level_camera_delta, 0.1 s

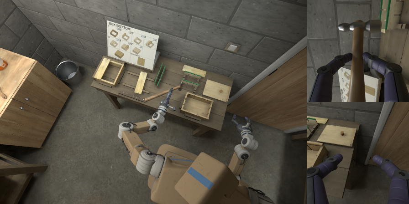R 591 1179 276, 17 57 80, 98 0 -21, 59, tips 0 -38 146, 0 38 147. L 123 1199 486, 42 5 91, 1 100 -6, 15, tips 0 16 145, 0 -16 146. Base. Camera 1385, -1 95 31, 100 1 0

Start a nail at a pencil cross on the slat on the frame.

R500500500500500500499t500500500i500500500 L536472472503513500485t500473486i500539476 B500500500
